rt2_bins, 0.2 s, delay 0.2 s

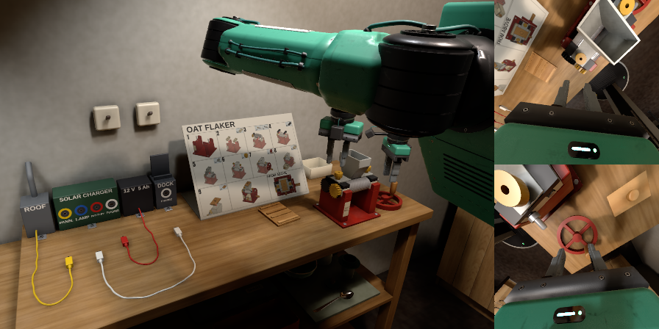R 576 -222 956, -1 0 -100, 95 -30 -1, 46. L 518 41 1061, 1 -1 -100, -76 -65 0, 29. Base. Camera -281 598 1447, 86 -31 -40, -32 -95 3

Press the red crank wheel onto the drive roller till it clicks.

0 129 128 112 128 128 130 149 128 128 128 128 128 128 188 128 128 128
